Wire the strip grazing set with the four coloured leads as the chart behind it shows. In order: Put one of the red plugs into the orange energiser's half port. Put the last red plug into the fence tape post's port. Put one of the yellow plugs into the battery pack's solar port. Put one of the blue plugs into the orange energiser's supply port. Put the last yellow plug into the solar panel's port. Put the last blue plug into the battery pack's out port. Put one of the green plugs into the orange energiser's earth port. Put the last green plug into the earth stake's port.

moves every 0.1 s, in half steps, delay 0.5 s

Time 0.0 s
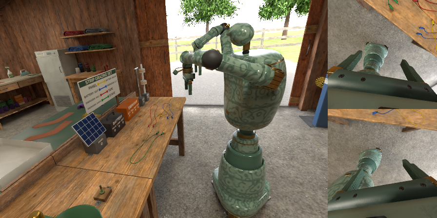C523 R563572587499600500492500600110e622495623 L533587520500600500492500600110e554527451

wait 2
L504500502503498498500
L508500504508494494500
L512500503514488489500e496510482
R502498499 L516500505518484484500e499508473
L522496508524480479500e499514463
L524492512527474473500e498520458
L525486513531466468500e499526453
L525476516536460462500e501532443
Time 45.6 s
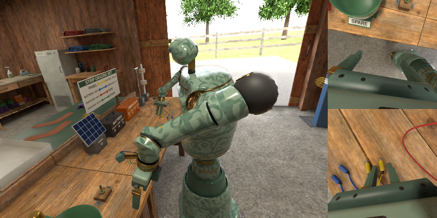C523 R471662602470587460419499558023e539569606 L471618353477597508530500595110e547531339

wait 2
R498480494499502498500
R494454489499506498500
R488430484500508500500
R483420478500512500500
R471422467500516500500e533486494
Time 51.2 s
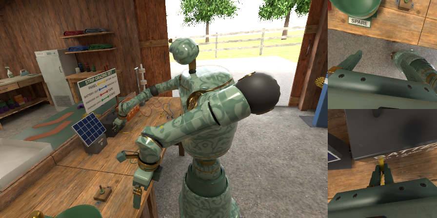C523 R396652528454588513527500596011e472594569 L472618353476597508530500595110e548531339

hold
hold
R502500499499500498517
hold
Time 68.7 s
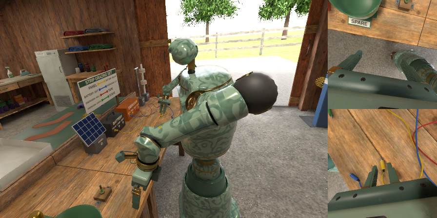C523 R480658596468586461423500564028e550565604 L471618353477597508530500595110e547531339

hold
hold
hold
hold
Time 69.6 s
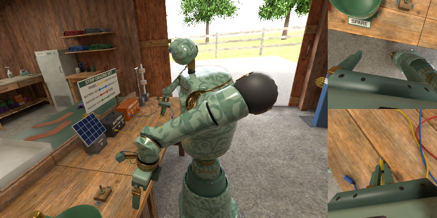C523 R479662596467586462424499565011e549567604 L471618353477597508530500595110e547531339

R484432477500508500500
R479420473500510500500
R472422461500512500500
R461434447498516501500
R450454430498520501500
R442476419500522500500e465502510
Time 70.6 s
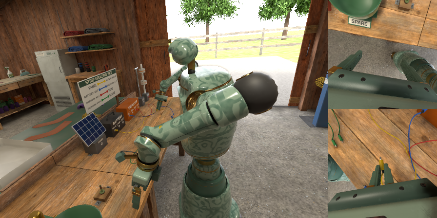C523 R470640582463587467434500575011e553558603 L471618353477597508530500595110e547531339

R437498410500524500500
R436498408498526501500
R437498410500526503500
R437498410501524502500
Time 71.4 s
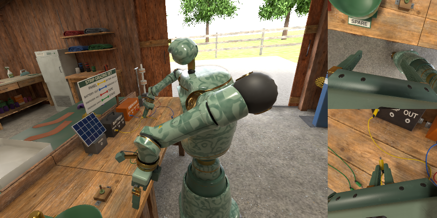C523 R443639543453587482464500593011e517577604 L471618353477597508530500595110e547531339

R440498407500524500500e399526409
R440498407500524500500e408518402
R441498409500524503500
R441500409500524503500
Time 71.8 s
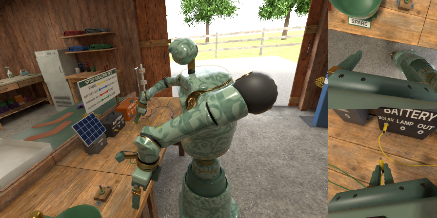C523 R430639523451586490480500598011e492588591 L471618353477597508530500595110e547531339

R441500409500522500500
R440500410500522500500
R440510420500522503500
R441520437500520503500
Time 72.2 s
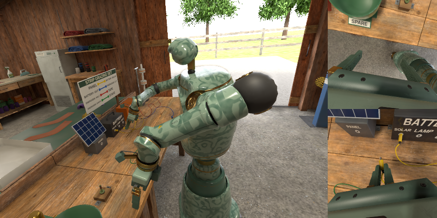C523 R417639504450586499498500600011e472592570 L471618353477597508530500595110e547531339

R444536467498516501500
R451548495498512501500
R461548508498510501500
R473538511498506501500
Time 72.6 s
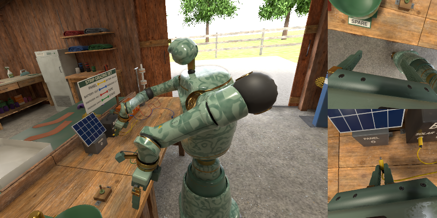C523 R404640485450586509515499599011e461593545 L471618353477597508530500595110e547531339

R486524508
hold
R500500503
hold
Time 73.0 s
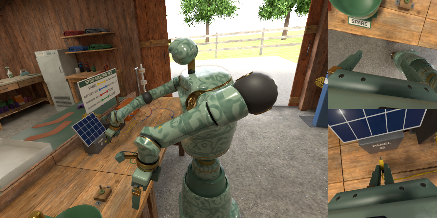C523 R393648481451586514526499597011e460596532 L471618353477597508530500595110e547531339

hold
hold
R507506492
R513512485
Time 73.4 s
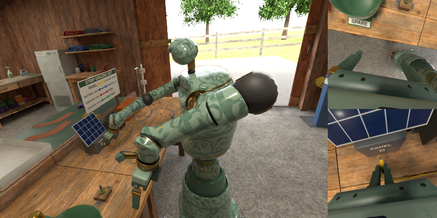C523 R391651481451586514527500596011e461597531 L471618353477597508530500595110e547531339

R512510486
hold
hold
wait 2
R493500511
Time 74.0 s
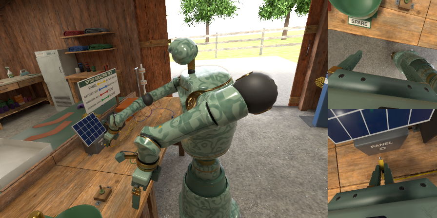C523 R392653479451586514527500596011e461598530 L471618353477597508530500595110e547531339

R486500518
R483498521
R483498521
R484498518500502500500
R484500512
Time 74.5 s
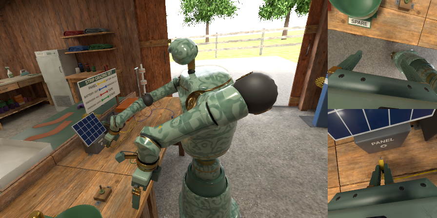C523 R392653479451586513527500596011e461598530 L471618353477597508530500595110e547531339

R487500505
R488498504
R488498504
R487500505
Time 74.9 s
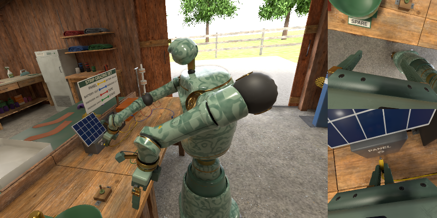C523 R389653484451586514527500596011e461598531 L471618353477597508530500595110e547531339

hold
R489500506
hold
hold
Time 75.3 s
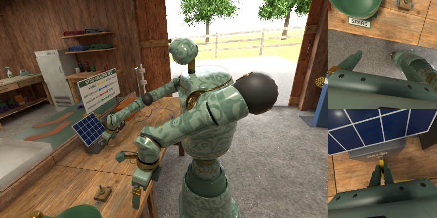C523 R386653485452587514527500596011e461597530 L471618353476597508530500595110e547531339

R498500504e498494507
R504500502501500502500
R510498500498500491500
R512496499495500481500
R506498501495500484500
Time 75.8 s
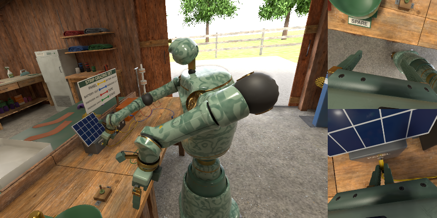C523 R386653485452587514527500596011e461597529 L472618353476597508530500595110e547531339

R495500504
R491500505
R491498505
R488498507
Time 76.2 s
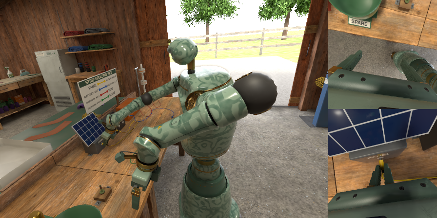C523 R387653485455589513527500596011e460596530 L471618353477597508530500595110e547531339

R485498507
hold
hold
hold
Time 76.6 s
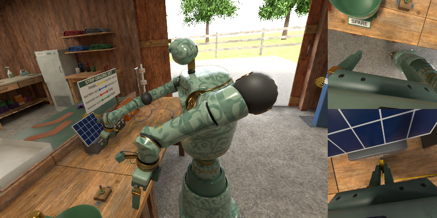C523 R386653485461591511527500596011e460595528 L471618353477597508530500595110e547531339

R482498509
R475500510
R467500510
R463500511
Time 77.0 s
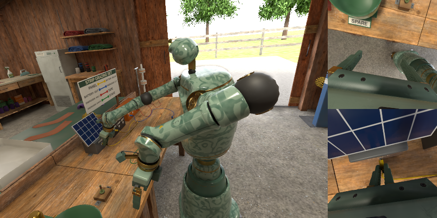C523 R386653485462592510527500596011e460595527 L472618353476597508530500595110e548531339

hold
R470498511502500509500
hold
hold
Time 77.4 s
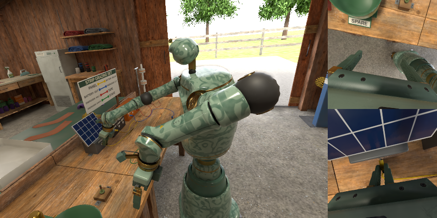C523 R385653485463592510527500596011e460594525 L472618353476597508530500595110e548531339

R481498508
R488498504
R494498502
R501498502
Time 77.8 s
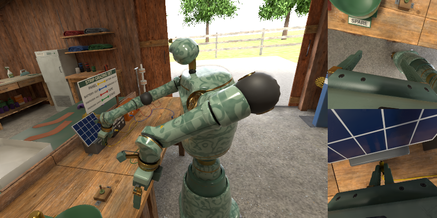C523 R384653485464593510527500596011e460594523 L472618353476597508530500595110e547531339

R503498500
hold
hold
R496498501
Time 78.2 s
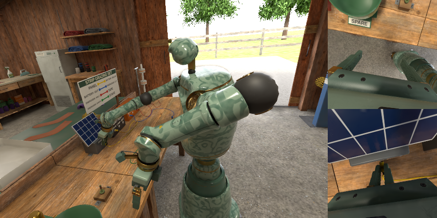C523 R384653485462592511527500596011e459594525 L471618353477597508530500595110e547531339

R490498503
R484498505
R479498506
R473498508
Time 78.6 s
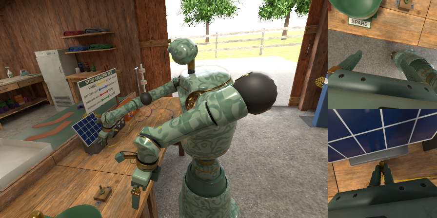C523 R384653485461591511527500596010e460595526 L471618353477597508530500595110e547531339

R470498511
R469498512
hold
hold
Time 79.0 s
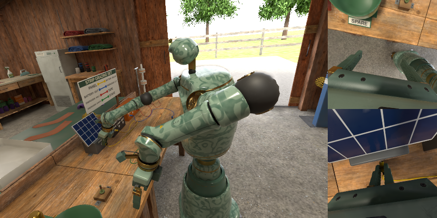C523 R384653485463592511527500596010e460594524 L472618353476597508530500595110e548531339

R484500505
R490502503
R496502501
R500502500
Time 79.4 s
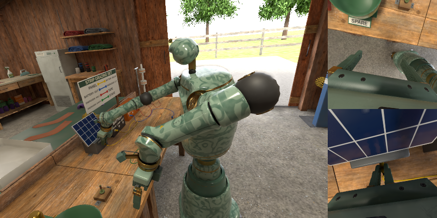C523 R383652486464593510527500596010e460594523 L472618353476597508530500595110e548531339

R502500499
hold
hold
R502500499500500500518
hold
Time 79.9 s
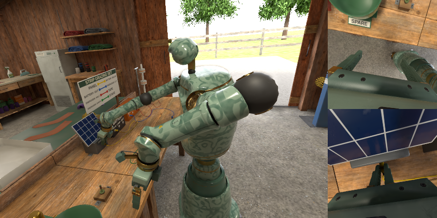C523 R383652486461592511527500596010e460594525 L471618353476597508530500595110e547531339

hold
hold
R500500503
hold
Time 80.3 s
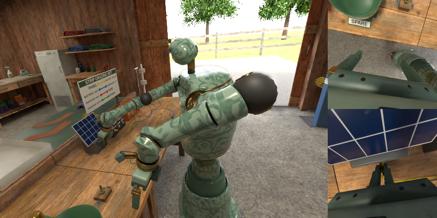C523 R383653485461591511527500596016e460595525 L471618353477597508530500595110e547531339

hold
hold
R512478496
R526454495e496484534
R540438499500498503500e495478552
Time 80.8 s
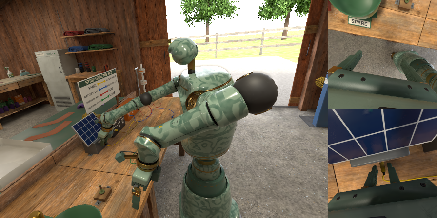C523 R383653486461591511527500596028e460595525 L471618353477597508530500595110e547531339

R551434511500494500500
R562452538500484500500
R566476565500476500500
R570492583499472498500
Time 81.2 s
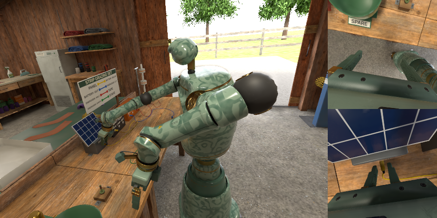C523 R386648485461591511527500596028e459593529 L471618353477597508530500595110e547531339

R569496588497470500500
R570500587497468500500
R569502585500468500500
R569502588500470500500
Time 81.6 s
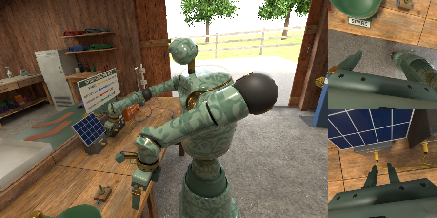C523 R398638492458591507516500599028e461591548 L471618353477597508530499595110e547531339

R569502588499470498500
R570500587497470500500
R572500586498470501500
R575500586498468501500
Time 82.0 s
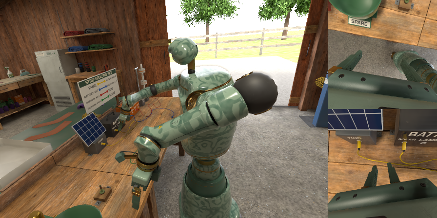C523 R413638510456590496493501600028e475592573 L471618353477597508530500595110e547531339

R576500585498468501500
R575500583498470501500
R578500581499470498500
R582500578499470498500
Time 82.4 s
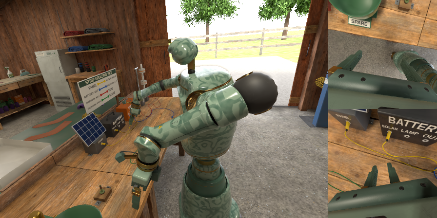C523 R427638529457589486472502596028e495588593 L471618353477597508530500595110e547531339

R583500574498470501500
R588500574498468501500
R591500568498468501500e595436492
R594498561498470501500
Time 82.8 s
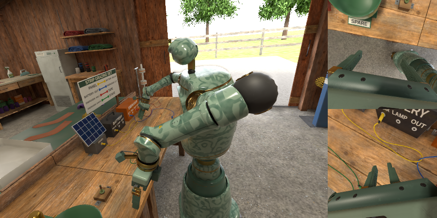C523 R444638547461589476450502587028e520576604 L471618353477597508530500595110e547531339

R599498555498472501500
R603500551498470501500
R604502548497470500500e576480471
R601510551497470500500e570494473
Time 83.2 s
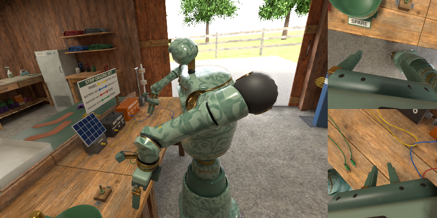C523 R462638562466588467432501573028e541560605 L471618353477597508530500595110e547531339

R597522553498470501500e556504477
R587534556500472500500e533512487
R574542556499474498500e519520495
R556536545499480498500
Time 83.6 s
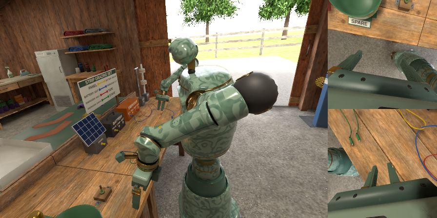C523 R483638574472587460419501558028e559552600 L471618353477597508530500595110e547531339

R537528532500484500500
R519514515
hold
hold
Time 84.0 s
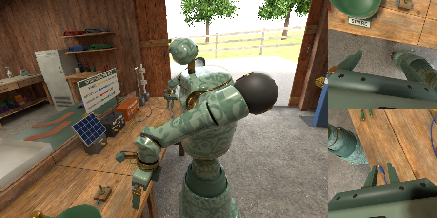C523 R502644586479587455409500541028e568554596 L471618353477597508530500595110e547531339

hold
hold
R496508495500492500500
R491516489500482500500
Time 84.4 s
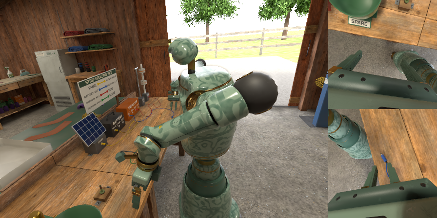C523 R507648590482586453406500535028e569556596 L471618353477597508530500595110e547531339

R486524483500472500500
R484528480499466498500
R487530480500466500500
R489532483500472500500
R493532488500484500500
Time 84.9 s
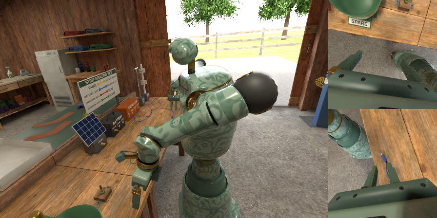C523 R506649590484587453405500531028e566557598 L471618353476597508530500595110e547531339

R498530497500494500500
R500524500
R502518499
R500510500
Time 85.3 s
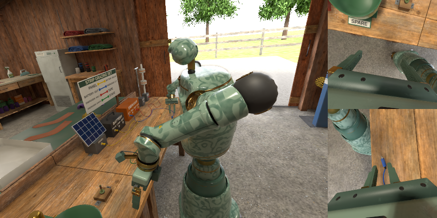C523 R503656585496587450400500508028e557562602 L471618353477597508530500595110e547531339

hold
hold
R501502502500500500472
hold
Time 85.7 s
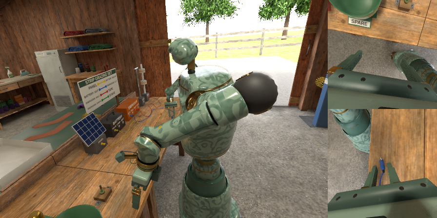C523 R502662584499586450400500503028e553564603 L471618353477597508530500595110e547531339

hold
hold
hold
hold
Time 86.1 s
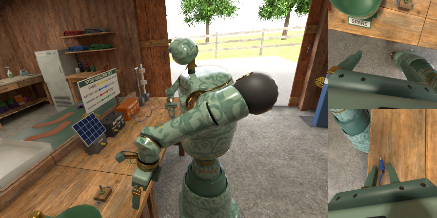C523 R502662584498586450400500503028e553564603 L471618353477597508530500595110e547531339

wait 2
R496476498502504499500
R491450495502510499500
R483428491500514500500
R473418488500518500500
R459424484499526498500
R444438477498534501500
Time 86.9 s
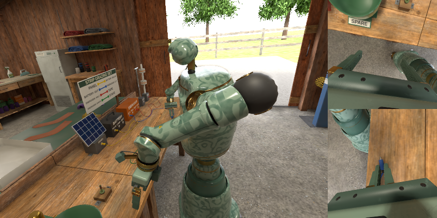C523 R502662584498587450400500503011e554563603 L471618353477597508530500595110e547531339

R435460475498538501500e496498501
R432480472500538500500e485506507
R429492471501538502500
R431498473501540502500
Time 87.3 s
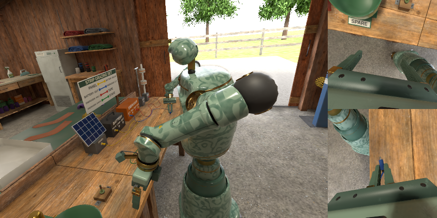C523 R497646582493587452401500515011e560557600 L471618353476597508530500595110e547531339

R432500472500540503500
R432500472500540503500
R432500475501540502500
R432500475500540500500
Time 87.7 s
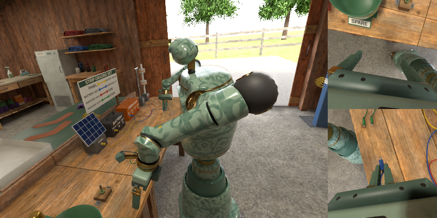C523 R484639577480587455409500541011e557557601 L471618353477597508530500595110e547531339

R432500475500540500500
R432500475501540502500
R432500475501540502500
R435500475503540500500
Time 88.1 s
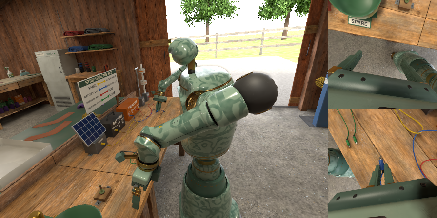C523 R469639571467587462425500566011e549559604 L471618353477597508530500595110e547531339

R433498476501540502500
R433498476501540502500
R433498476500540500500
R435498475500542500500
